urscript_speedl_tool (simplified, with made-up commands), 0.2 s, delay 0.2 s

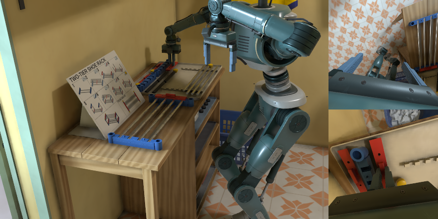R 10 747 2298, -1 100 0, 94 1 -35, 11. L 174 432 1294, 1 100 0, -62 0 78, 110. Base. Camera 784, -2 42 91, 100 5 0

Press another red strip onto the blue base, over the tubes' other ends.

right: speedl(in_tool([0.000, -0.001, -0.102, 0.00, 0.00, 0.00]), a=5)
right: rq_move(255)
left: speedl(in_tool([0.000, 0.000, 0.000, 0.00, 0.00, 0.00]), a=5)
left: rq_move(0)
set_base([0.000, 0.000, 0.00])
